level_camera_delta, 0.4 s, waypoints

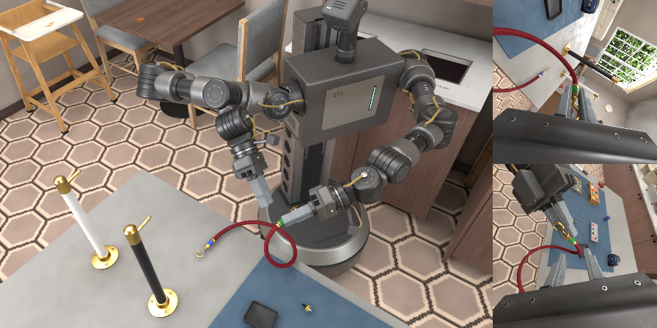R 19 737 588, 35 65 -67, -28 -61 -74, 34. L 73 769 552, -92 32 -24, -23 -91 -34, 14. Camera 969, -3 72 70, 100 4 0

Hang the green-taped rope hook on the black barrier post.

R510492504482478520500 L502485507525493506486
